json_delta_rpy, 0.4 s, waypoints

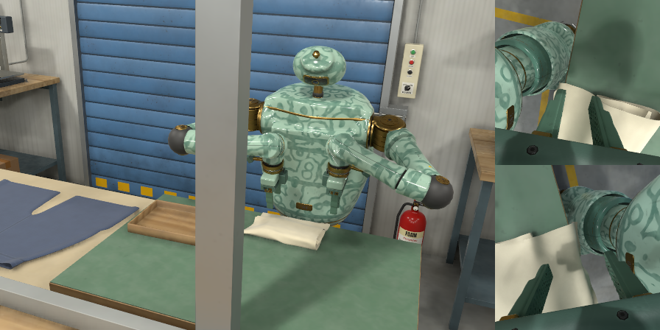R 276 -78 73, -29 -1 -96, -96 1 29, 66. L 286 126 85, -11 -1 -99, 99 0 -11, 30. Base. Camera 1675 326 745, -88 -32 -36, -35 94 4

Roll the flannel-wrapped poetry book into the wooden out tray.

{"right": {"position": {"x": 78.1, "y": 44.6, "z": 16.9}, "rotation": {"roll": -0.1, "pitch": -12.4, "yaw": 0.5}, "grip": 0.94}, "left": {"position": {"x": 50.3, "y": 60.6, "z": 41.8}, "rotation": {"roll": 0.3, "pitch": -4.9, "yaw": 0.0}}}
